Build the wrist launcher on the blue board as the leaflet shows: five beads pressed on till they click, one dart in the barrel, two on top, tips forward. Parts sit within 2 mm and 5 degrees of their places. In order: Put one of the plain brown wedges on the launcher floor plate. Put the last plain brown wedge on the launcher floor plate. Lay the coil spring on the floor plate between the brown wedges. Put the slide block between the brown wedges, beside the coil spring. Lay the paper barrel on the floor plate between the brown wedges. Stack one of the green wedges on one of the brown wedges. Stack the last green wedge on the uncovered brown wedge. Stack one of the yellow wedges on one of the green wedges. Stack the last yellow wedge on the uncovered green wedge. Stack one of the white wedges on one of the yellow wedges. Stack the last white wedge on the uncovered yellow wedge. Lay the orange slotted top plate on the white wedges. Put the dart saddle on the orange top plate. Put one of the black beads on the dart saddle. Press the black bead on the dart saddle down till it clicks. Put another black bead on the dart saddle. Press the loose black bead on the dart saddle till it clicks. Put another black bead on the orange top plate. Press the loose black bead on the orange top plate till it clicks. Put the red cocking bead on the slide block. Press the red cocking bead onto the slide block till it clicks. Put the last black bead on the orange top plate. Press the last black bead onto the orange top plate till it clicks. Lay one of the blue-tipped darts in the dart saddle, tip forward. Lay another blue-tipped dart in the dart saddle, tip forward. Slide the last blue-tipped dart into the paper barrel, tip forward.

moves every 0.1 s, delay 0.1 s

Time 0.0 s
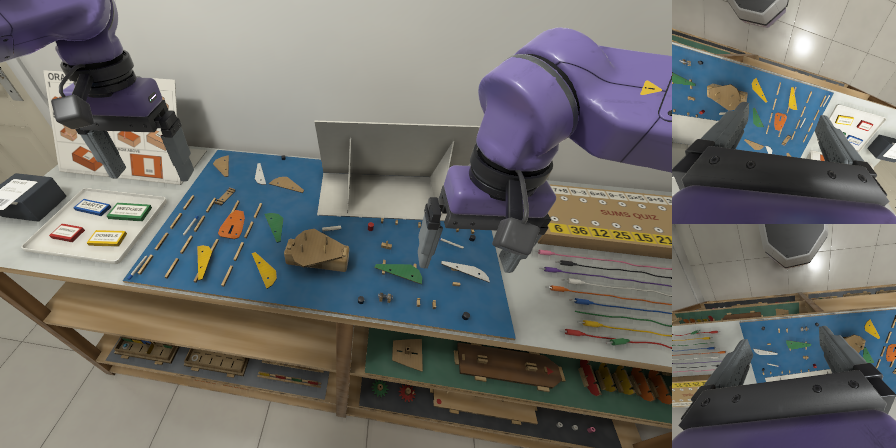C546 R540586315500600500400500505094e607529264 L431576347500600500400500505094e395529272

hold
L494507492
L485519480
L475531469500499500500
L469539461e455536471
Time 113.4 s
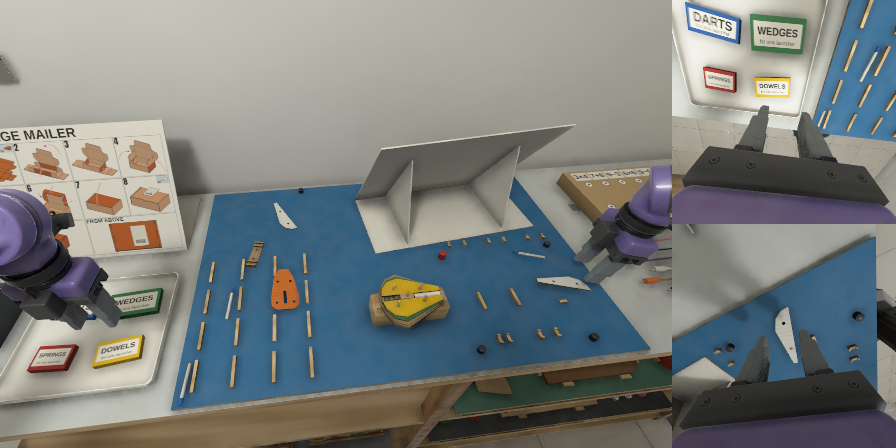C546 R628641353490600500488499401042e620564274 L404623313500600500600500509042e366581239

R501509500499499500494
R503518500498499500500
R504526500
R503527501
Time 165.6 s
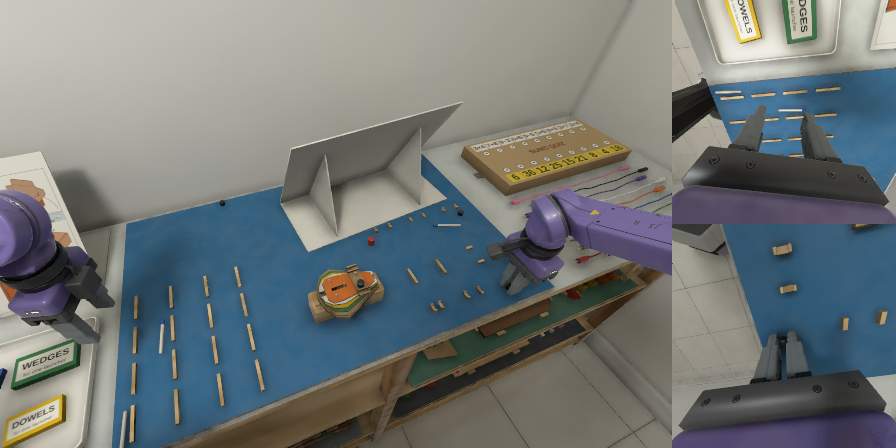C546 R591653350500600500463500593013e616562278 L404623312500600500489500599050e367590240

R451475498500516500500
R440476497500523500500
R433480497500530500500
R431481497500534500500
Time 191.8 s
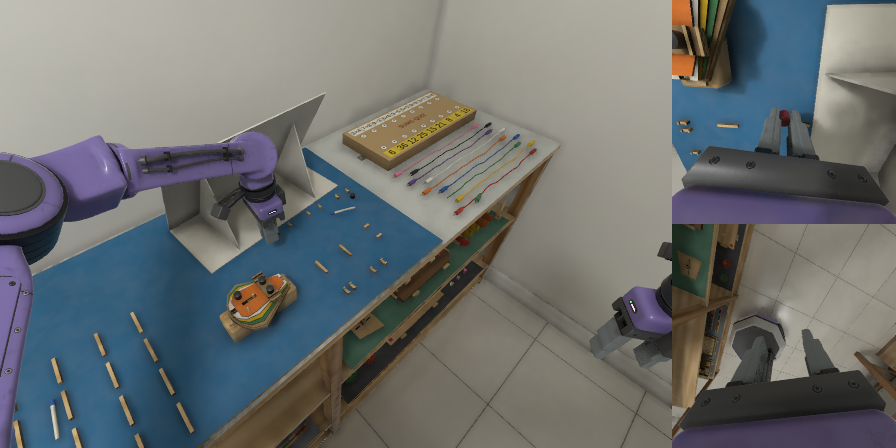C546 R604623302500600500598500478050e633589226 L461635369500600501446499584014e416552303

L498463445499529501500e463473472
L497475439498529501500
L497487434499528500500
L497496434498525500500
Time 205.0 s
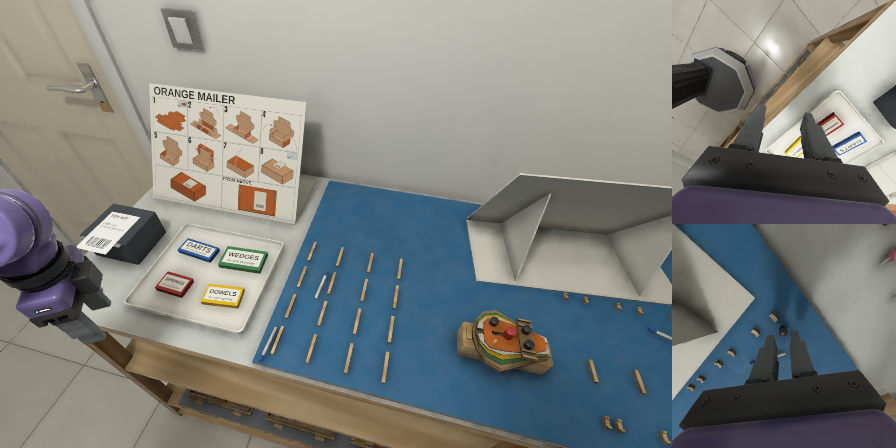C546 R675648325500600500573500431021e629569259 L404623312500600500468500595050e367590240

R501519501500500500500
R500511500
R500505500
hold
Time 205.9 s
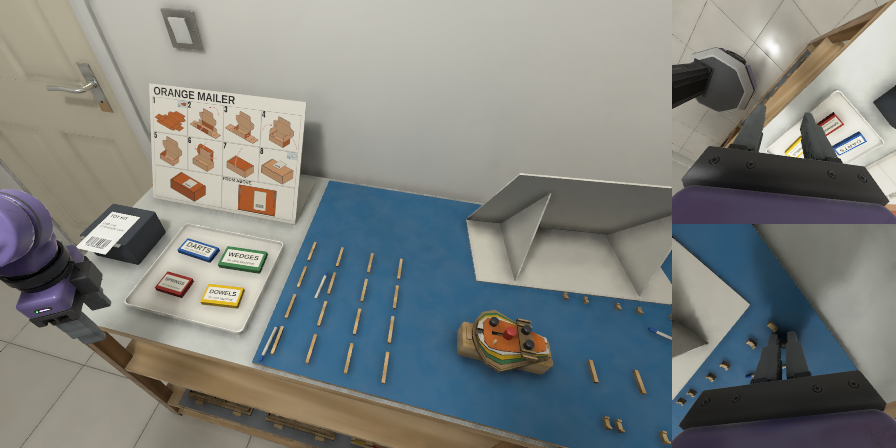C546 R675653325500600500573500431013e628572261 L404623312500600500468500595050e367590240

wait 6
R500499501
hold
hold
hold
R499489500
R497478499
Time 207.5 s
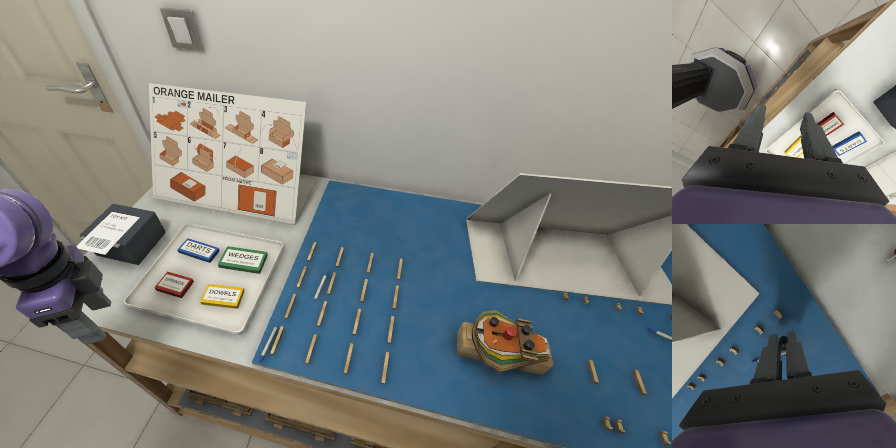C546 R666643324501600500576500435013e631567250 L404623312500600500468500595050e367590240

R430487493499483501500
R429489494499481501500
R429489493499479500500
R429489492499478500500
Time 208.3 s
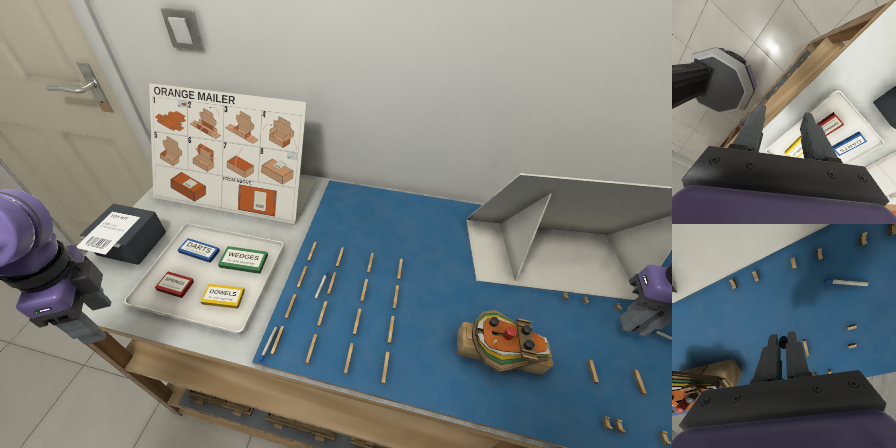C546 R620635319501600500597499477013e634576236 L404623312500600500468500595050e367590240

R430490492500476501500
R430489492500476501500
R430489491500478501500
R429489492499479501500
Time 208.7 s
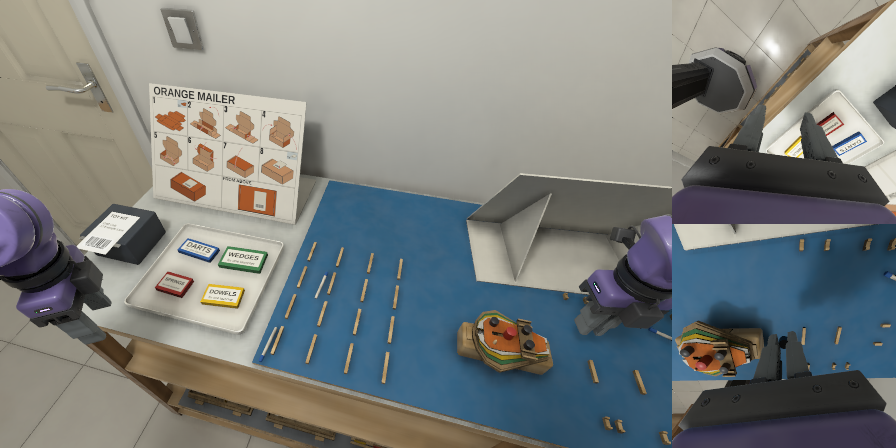C546 R600632317501600501600499501013e633568241 L404623312500600500468500595050e367590240

R429490492499481501500
R430491492499483501500
R438495493500487501500
R448498494500491502500
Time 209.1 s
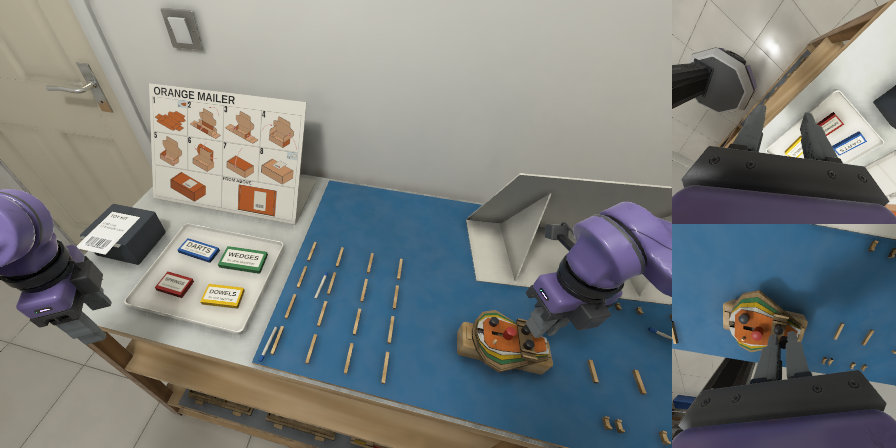C546 R575628313502600500597498524013e628555252 L404623312500600500468500595050e367590240

R467501496500495502500
R483501498
hold
hold
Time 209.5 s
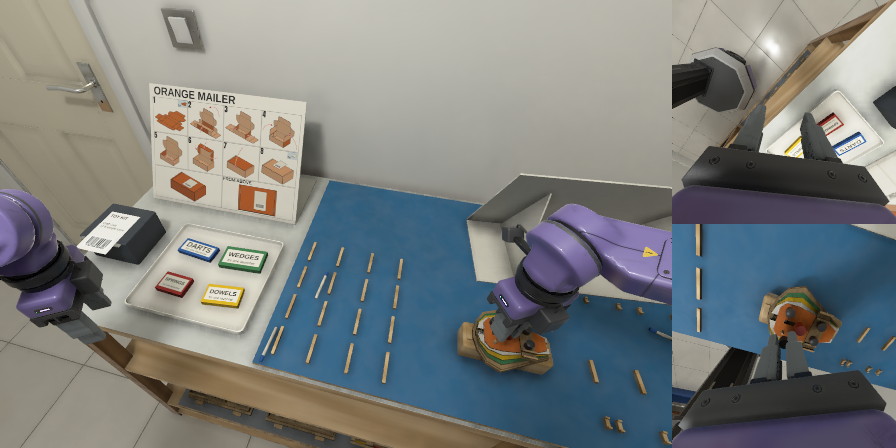C546 R566628312500600500596500528013e626552257 L404623312500600500468500595050e367590240

hold
hold
hold
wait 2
R500508499500499500500
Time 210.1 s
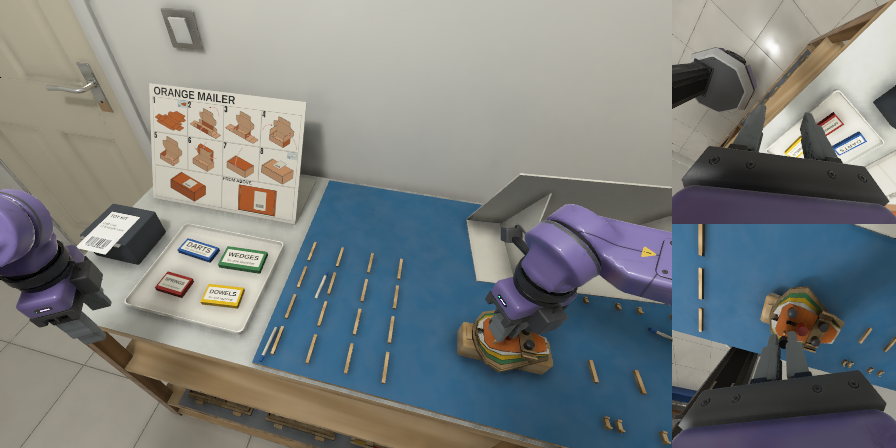C546 R566628312500600500596500528013e626552257 L404623312500600500468500595050e367590240

R500516498
R500521498
R500520499
R500513500
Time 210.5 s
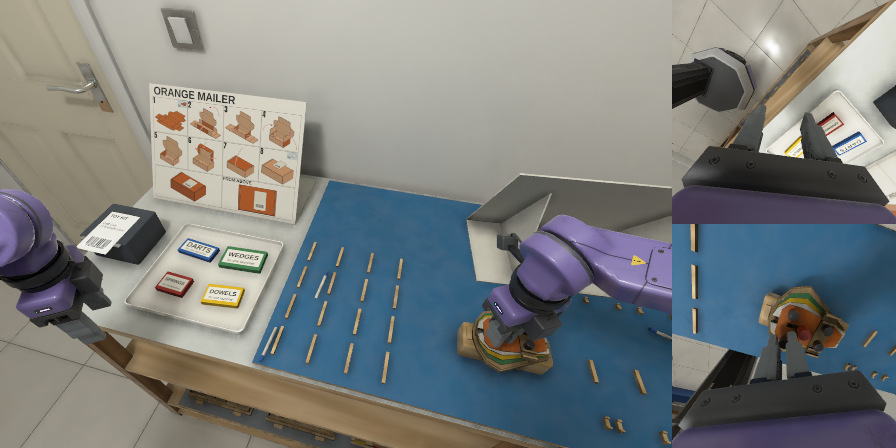C546 R566635312500600500596500529013e626554258 L404623312500600500468500595050e367590240

hold
hold
hold
R500500500500500500510
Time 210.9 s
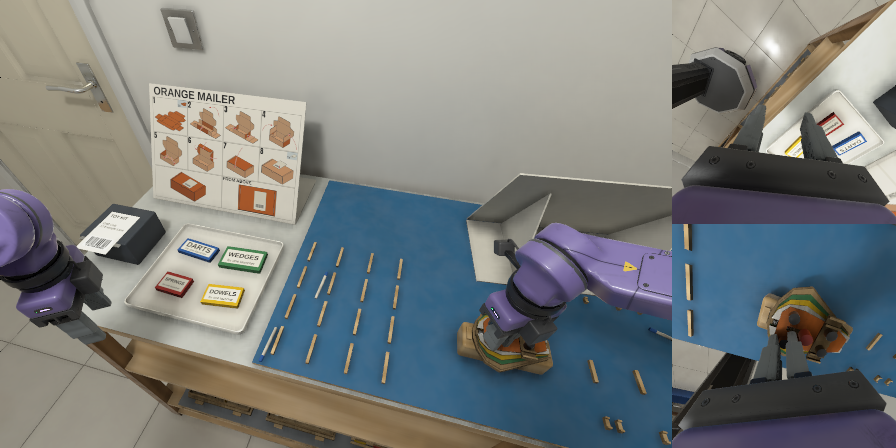C546 R566636312500600500596500529013e626554259 L404623312500600500468500595050e367590240

R500500500500500500507
hold
hold
R500498500
R500492500
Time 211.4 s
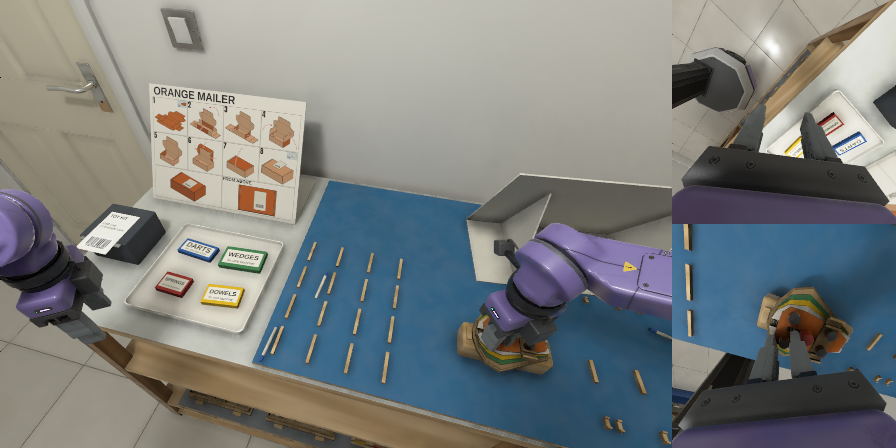C546 R566635312500600500596500529020e625554259 L404623312500600500468500595050e367590240

R500486500
R500486500
hold
hold
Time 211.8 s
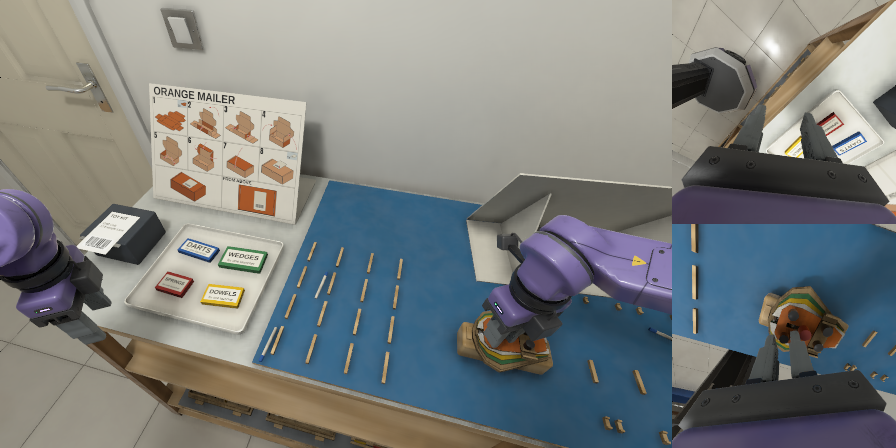C546 R566632312500600500596500529020e626553258 L404623312500600500468500595050e367590240

hold
R500500500500500500480
hold
hold
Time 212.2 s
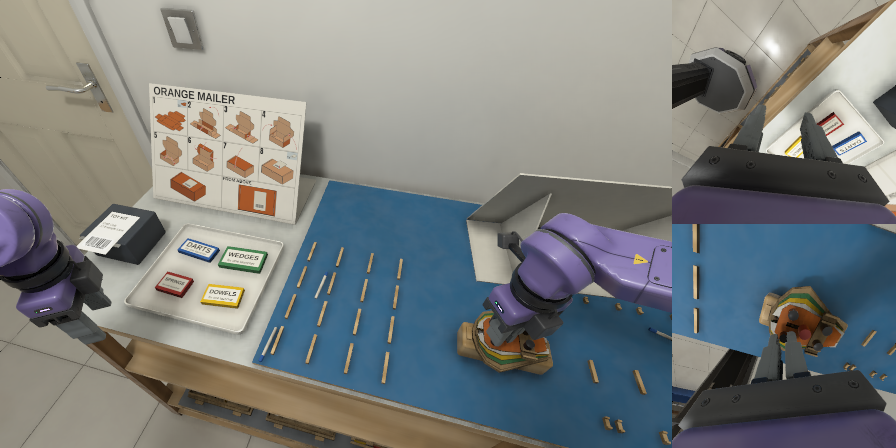C546 R566632312500600500596500529000e626553257 L404623312500600500468500595050e367590240

hold
R500501500
R500505500
R500509500
R500513500
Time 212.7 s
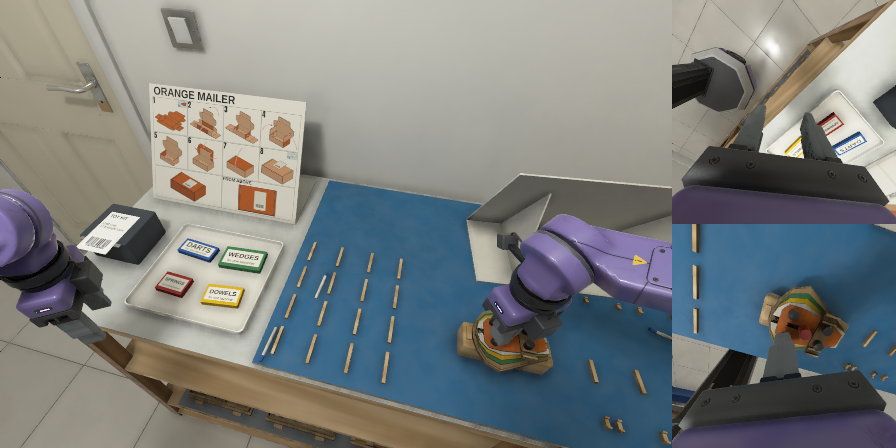C546 R566633312500600500596500529000e626553258 L404623312500600500468500595050e367590240

R500513500
R500511500
hold
R500510500499500500500
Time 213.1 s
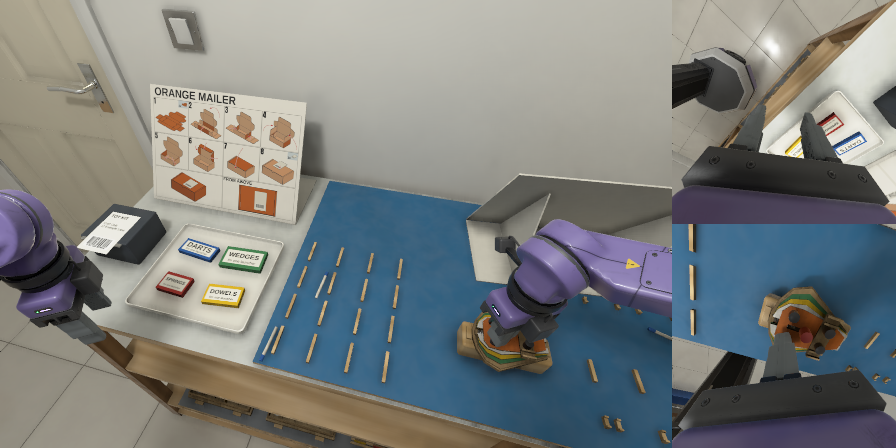C546 R566634313500600501596500529000e626554259 L404623312500600500468500595050e367590241

hold
hold
R500503500
R500496500
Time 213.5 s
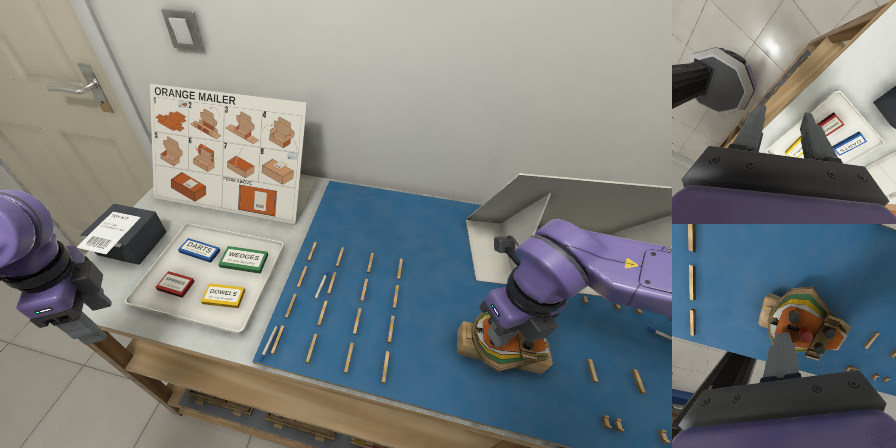C546 R566634313501600501596499529000e625553259 L404623312500600500468500595050e367590241

R500486500
R498478501
R484475505500502500500
R467479512500504500517
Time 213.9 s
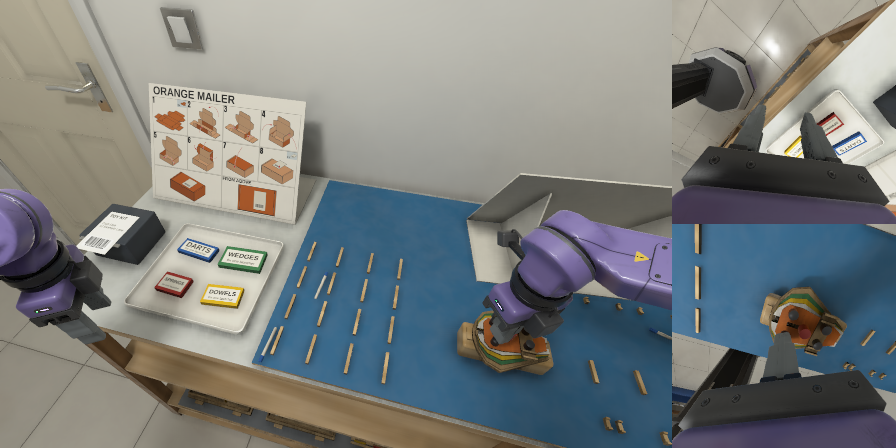C546 R565628313500600500596500528000e625552258 L404623312500600500468500595050e367590240

R450488520500508500500
R439496526500511500500
R434502528500513500500
R432504527501515501500
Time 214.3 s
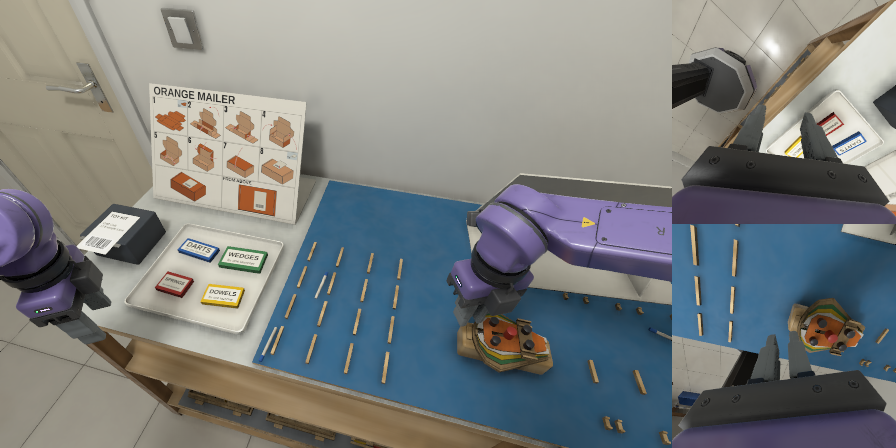C546 R544626321501600500599499516017e612544274 L404623312500600500468500595050e367590240

R432504526501516501500
R432504526501517501500
R432504527501518501500
R431504527501518501500
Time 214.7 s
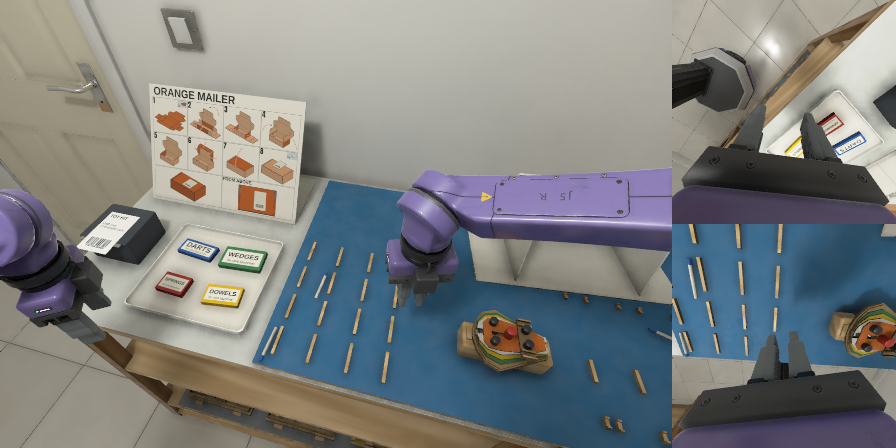C546 R525627328501600500600499499017e593544289 L404623312500600500468500595050e367590240

R432505527501518501500
R432508526501517501500
R436517526501515501500
R440526524502513501500
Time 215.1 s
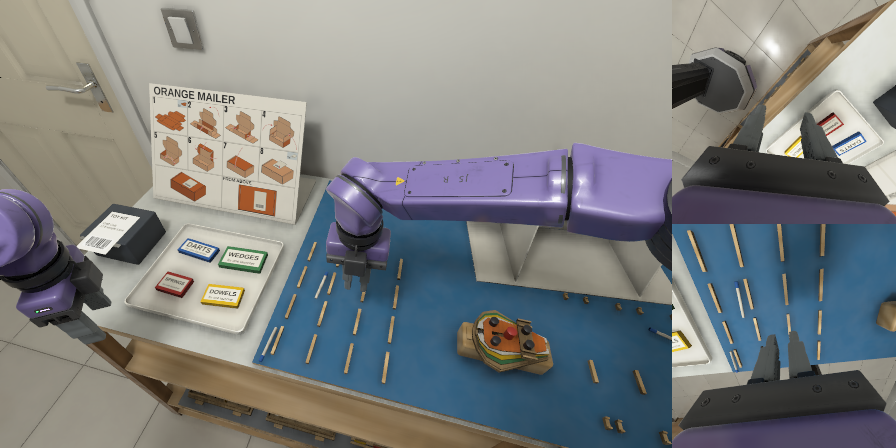C546 R502629337501600500598499479017e572549299 L404623312500600500468500595050e367590240

R451537520501511501500
R464541515501508501500
R479532509501505501500
R491518505
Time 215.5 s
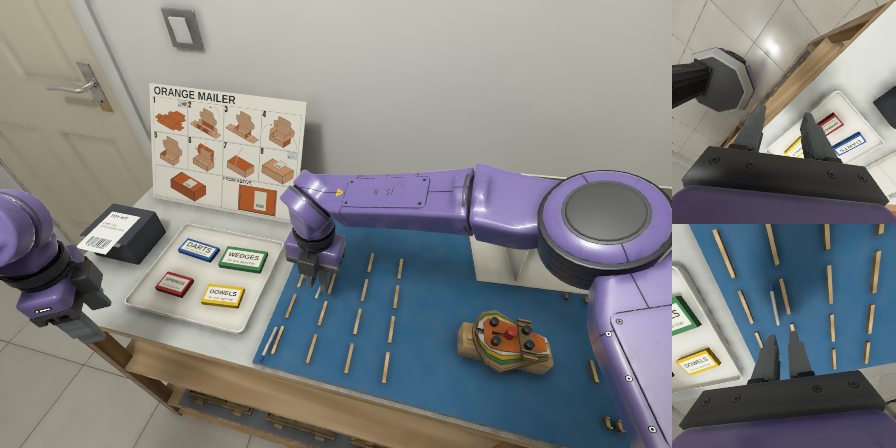C546 R488641342501600500595499470017e557559302 L404623312500600500468500595050e367590240

hold
hold
hold
hold
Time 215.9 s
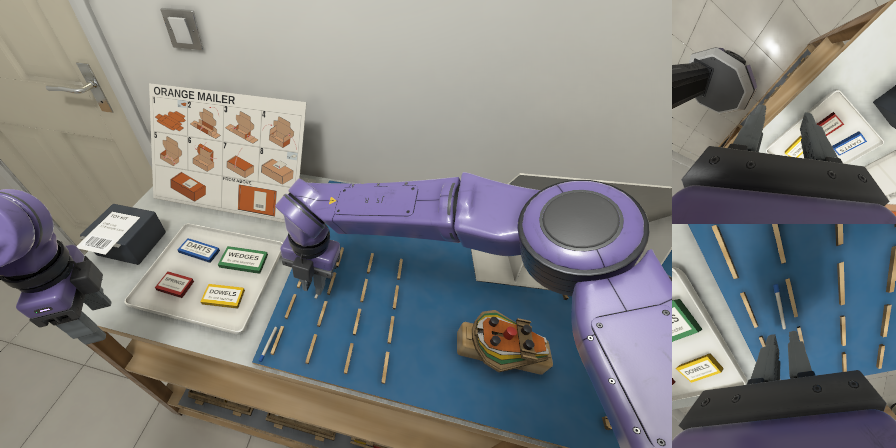C546 R487643342500600501595500469017e556560303 L404623312500600500468500595050e367590240

hold
R502508503500500500496
R503516505
R503524506
R502525505501500500500
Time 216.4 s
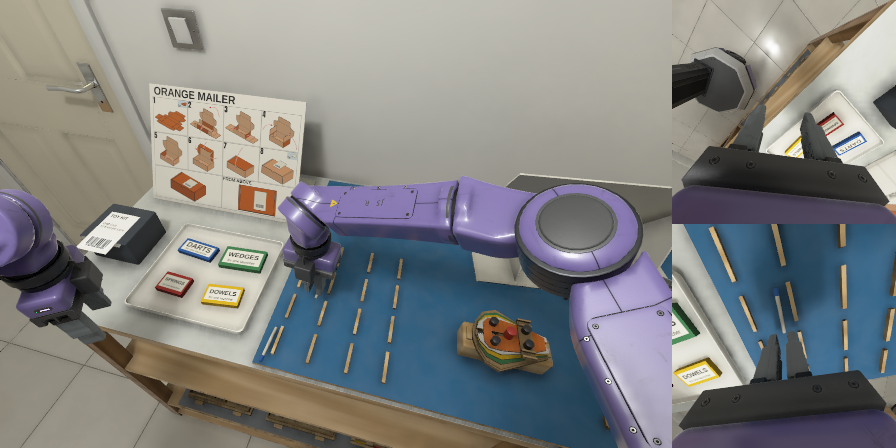C546 R488647344500600501595500469013e555563303 L404623312500600500468500595050e367590240

R502523504
R501519501
R501512500
hold
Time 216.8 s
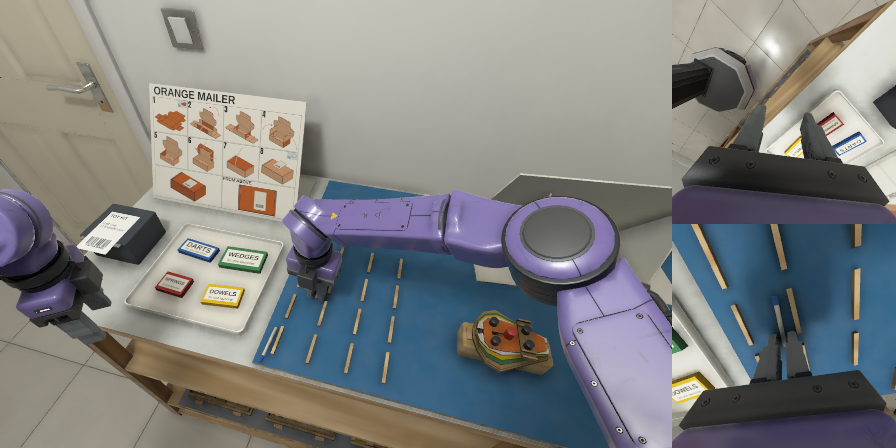C546 R488654344500600502595500469013e555567304 L404623312500600500468500595050e367590240

hold
hold
R500500500500500500487
hold
hold
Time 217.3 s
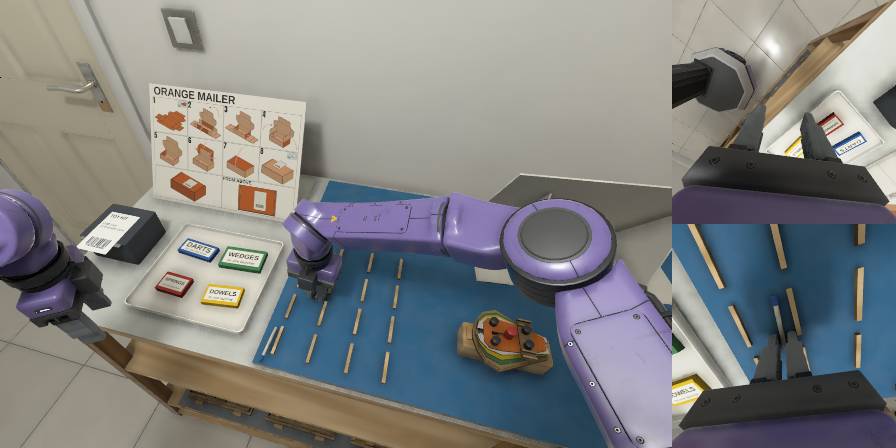C546 R488654344500600502595500469004e555567304 L404623312500600500468500595050e367590240

hold
hold
hold
R500493500
R503486499500501500500
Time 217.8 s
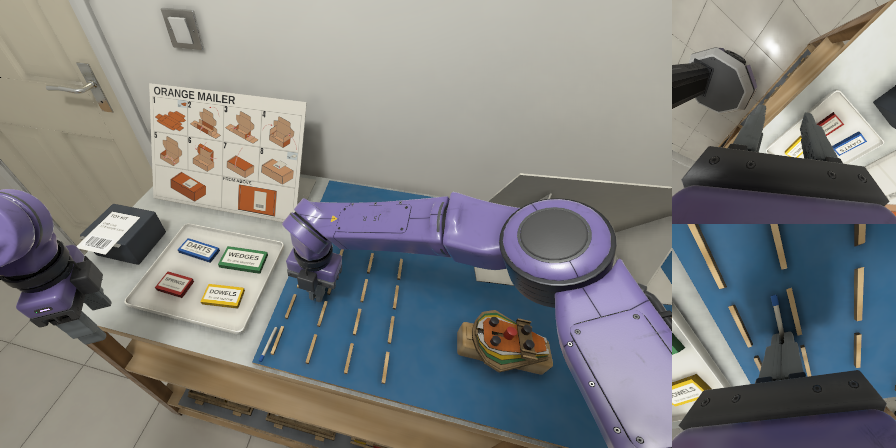C546 R488654344500600502595500469004e555567304 L404623312500600500468500595050e367590240

R519477495500505500500
R538474490500511500500
R556475485500519500500
R565478482499526501500
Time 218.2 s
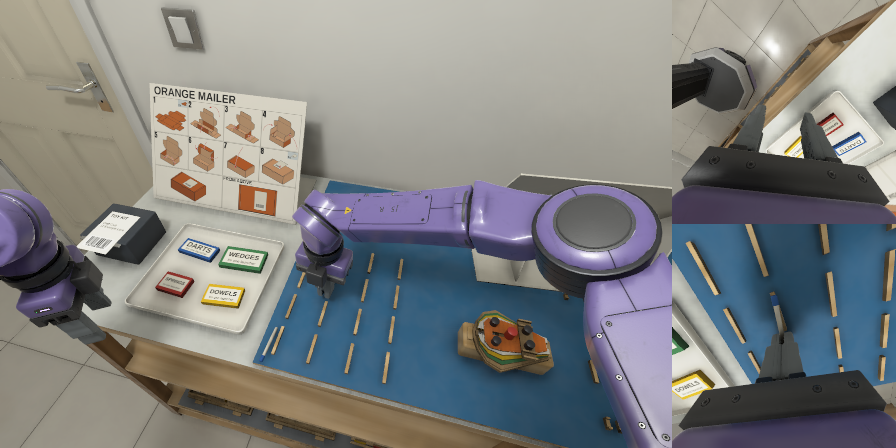C546 R498646342500600503591501459004e566559303 L404623312500600500468500595050e368590240

R569482480498533500500
R570484481498537500500
R569484481499541500500
R570484480499543500500e559483466
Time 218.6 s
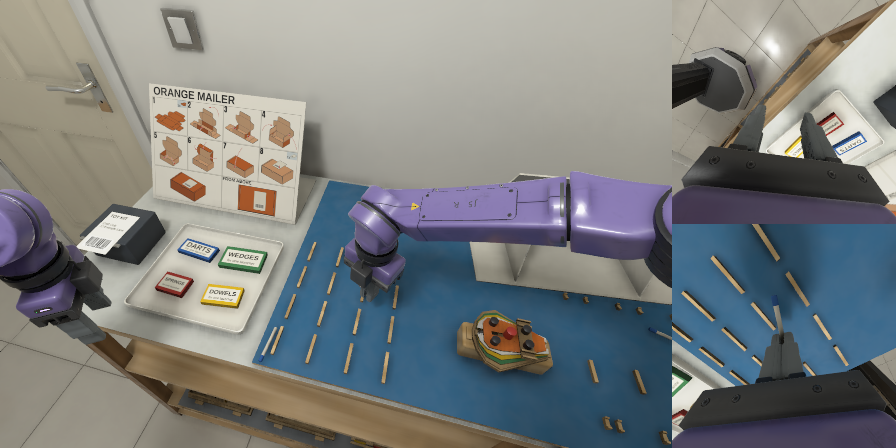C546 R521640336500600502568501427004e587553296 L404623312500600500468500595050e367590240

R570484480499544500500
R571484480498544500500
R570484480499543500500
R570484480499541500500
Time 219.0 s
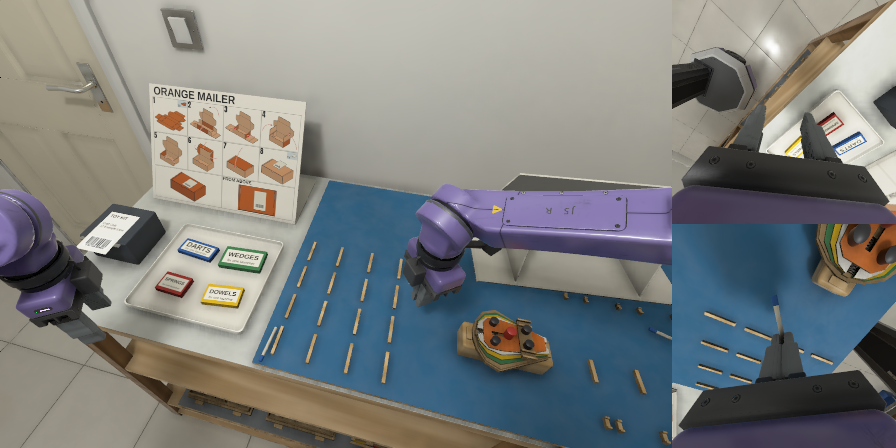C546 R544635330499600501525501403004e606549282 L404623312500600500468500595050e367590240

R570485480499537499500
R569486481499533499500
R562490482498526499500
R551494485499519500500
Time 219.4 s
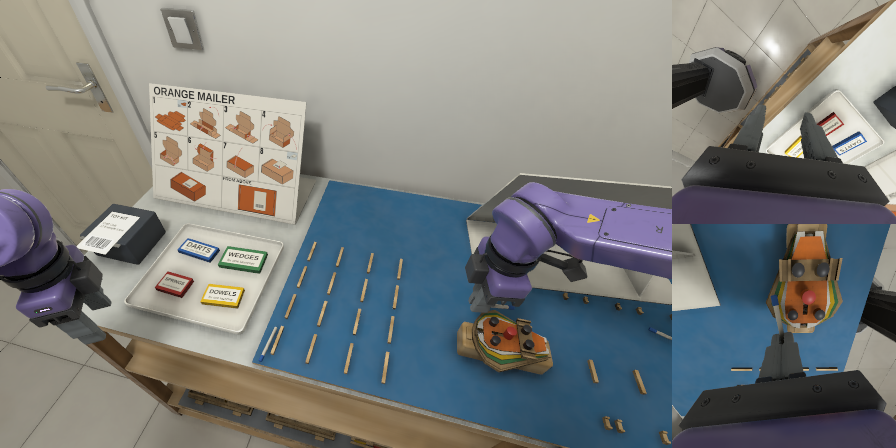C546 R566630324499600501486501401004e621551265 L404623312500600500468500595050e367590240

R533498490
hold
R506500499499501499500
R501500500
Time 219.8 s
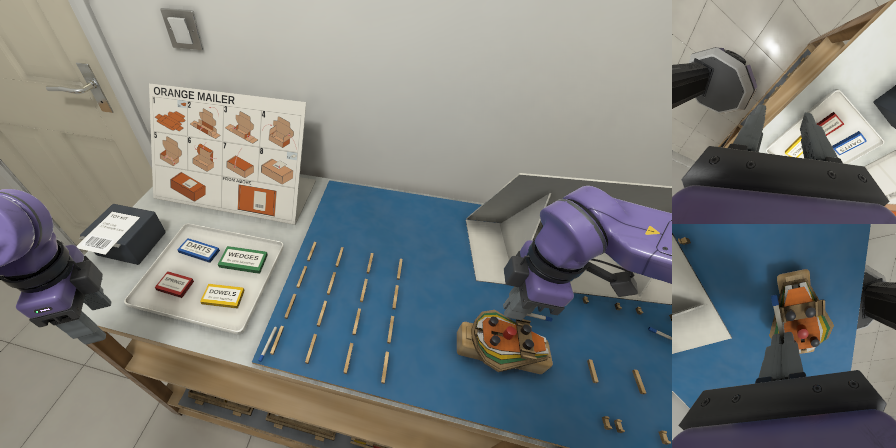C546 R575629322500600500477500403004e626554258 L404623312500600500468500595050e367590240

hold
hold
hold
hold
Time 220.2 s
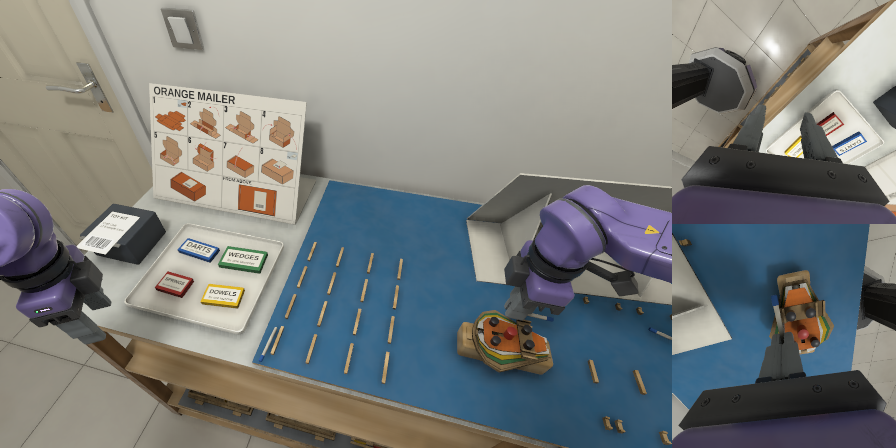C546 R575629322500600500477500403004e625554258 L404623312500600500468500595050e367590240

hold
R501509500500500498500
R502517499499500496500
R502522499
R501520500
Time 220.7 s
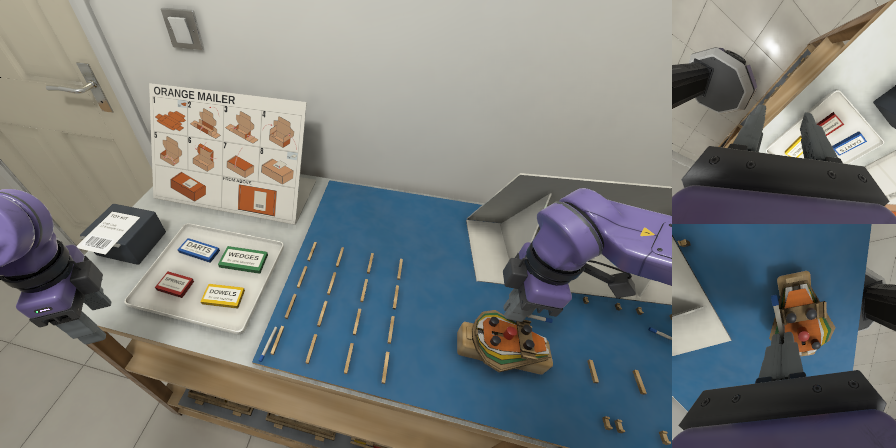C546 R575633322502600499477500403004e625554261 L404623312500600500468500595050e367590240

R500513500
R500506500500500500510
R500501500501500500508
hold
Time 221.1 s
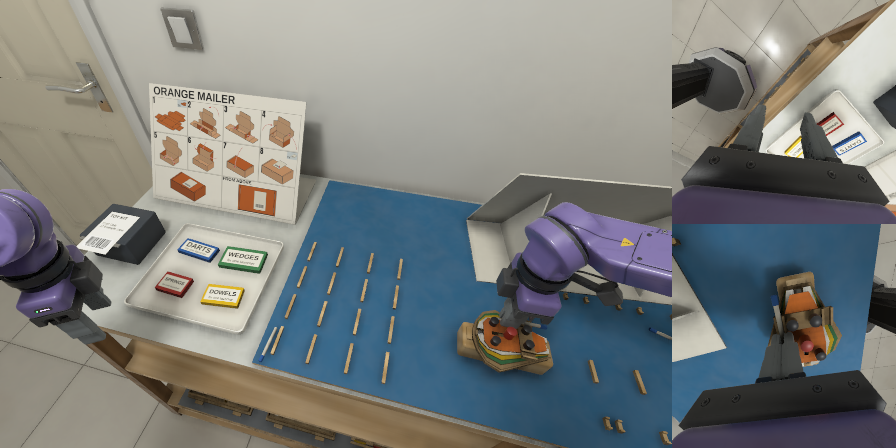C546 R575637322503600499477500403014e624554262 L404623312500600500468500595050e367590240

R500500500
hold
hold
R500487500
R502475500
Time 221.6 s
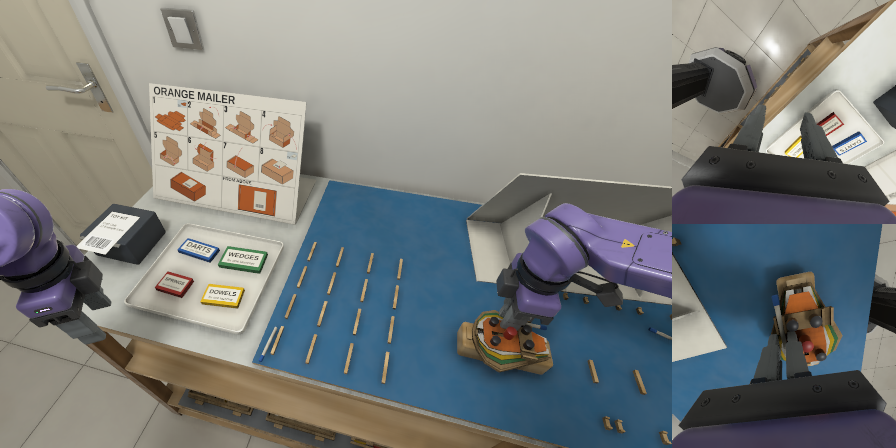C546 R575636322503600499477500403012e625554261 L404623312500600500468500595050e367590240

R514470501500502500500
R530476501500503500500
R548487503500505501500
R560495504500506501506
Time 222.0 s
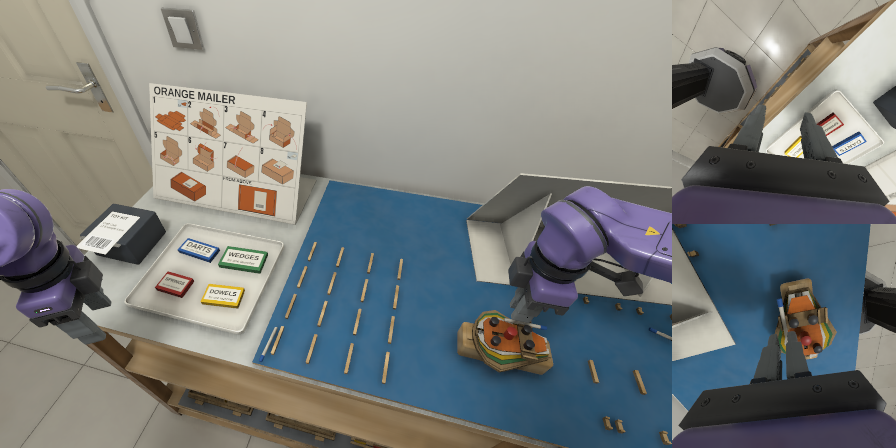C546 R581628322503600500475501403012e628555255 L404623312500600500468500595050e368590240

R566501504500508501500
R568502504500509500500
R567502504500510500500
R567502504500510500500
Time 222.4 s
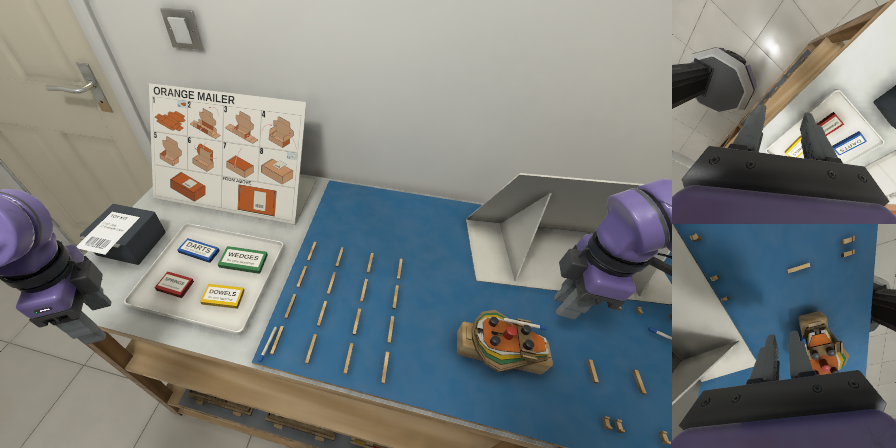C546 R605628324501600500465501406018e631562246 L404623312500600500468500595050e367590240

R568502504500510500500
R569503504500510501500
R569504504500510500500
R568507504500510500500
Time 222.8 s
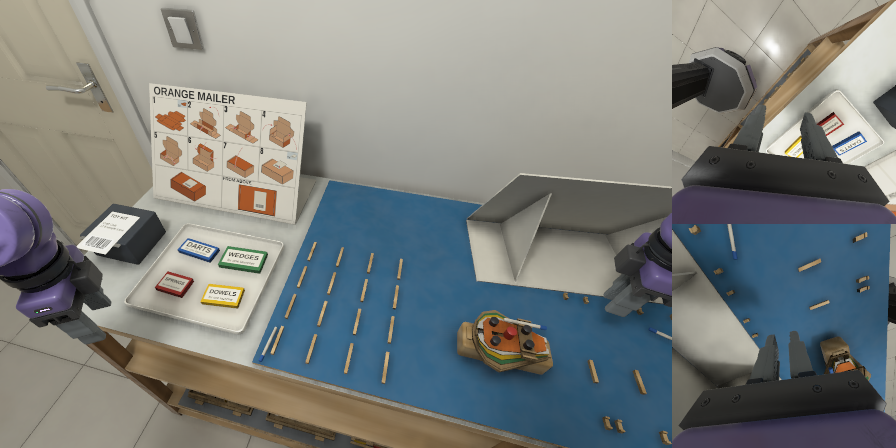C546 R627628326499600500455500411018e633566242 L404623312500600500468500595050e367590240

R565515504500509500500
R560524504500508500500
R549534503500506500500
R536539502501505499500
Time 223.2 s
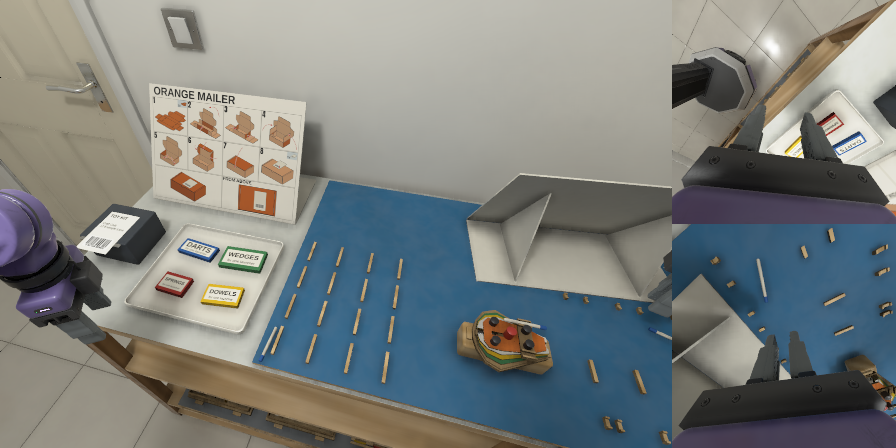C546 R645634327498600500447499415018e632565246 L404623312500600500468500595050e367590240

R522530501501503499500
hold
hold
R500501501
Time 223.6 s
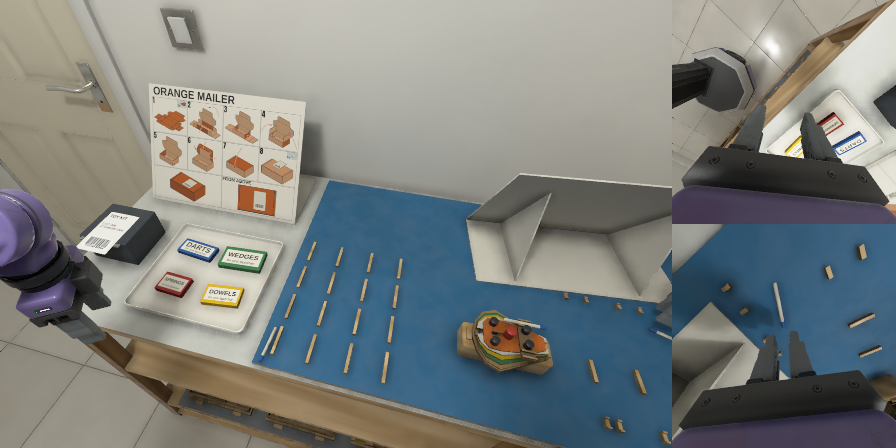C546 R652643328499600501445500417018e631566249 L404623312500600500468500595050e367590240

hold
hold
R500500500
hold
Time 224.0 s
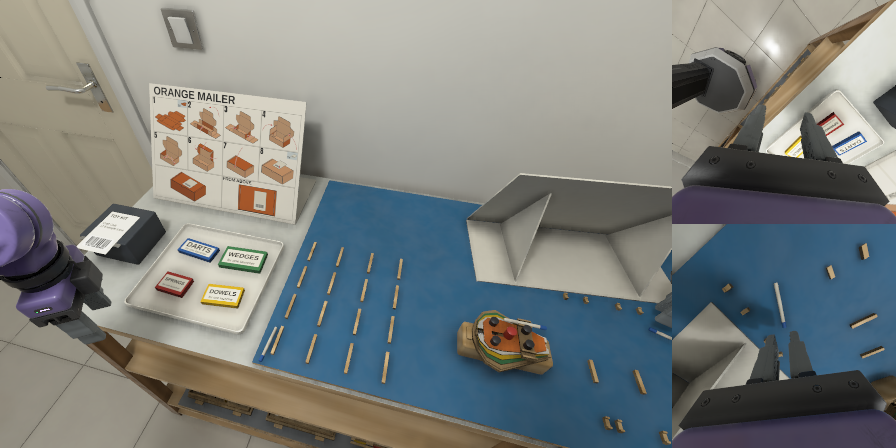C546 R652643328499600501444500417018e631566249 L404623312500600500468500595050e367590240

hold
hold
hold
R502508498500500500496
R504516496
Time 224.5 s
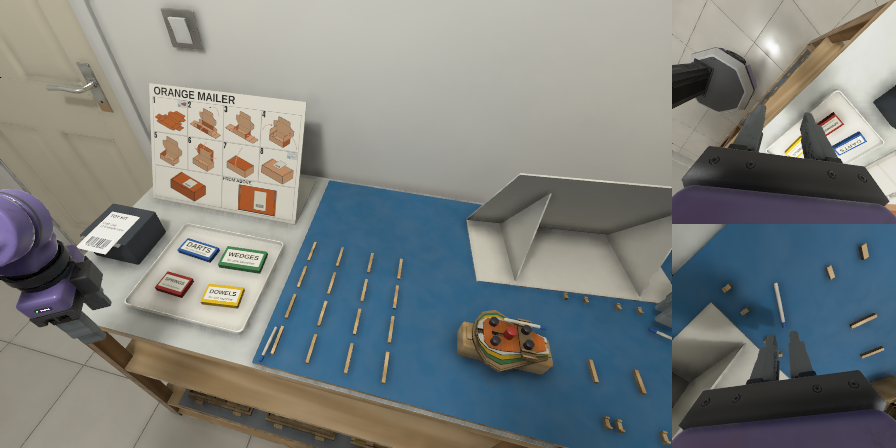C546 R652643328499600501444500417018e632566249 L404623312500600500468500595050e367590240

R504524495
R504525496
R502523498
R501519499
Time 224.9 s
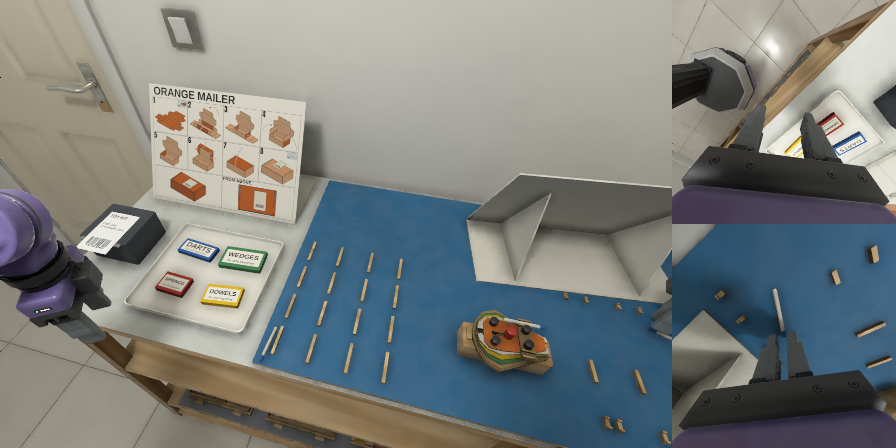C546 R654650327499600501444500417014e631568250 L404623312500600500468500595050e367590240

R500512500
hold
R500501500500500500500
hold
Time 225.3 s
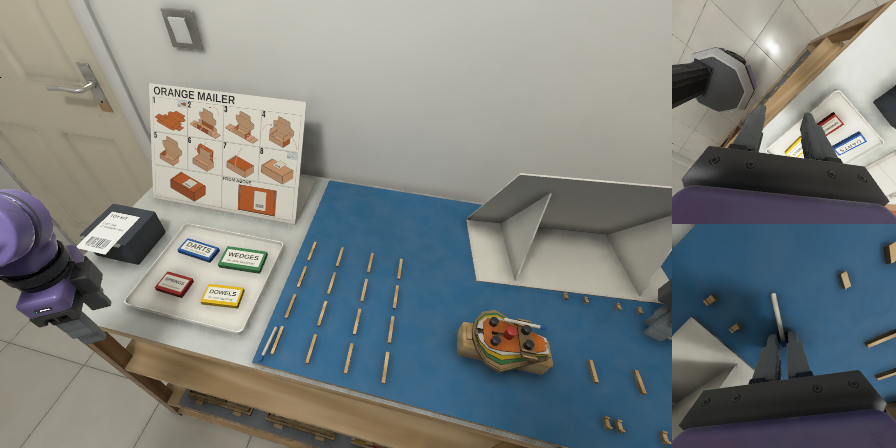C546 R654654326499600501444500417014e631568251 L404623312500600500468500595050e367590240

R500500499500500500486
R500500500
hold
hold
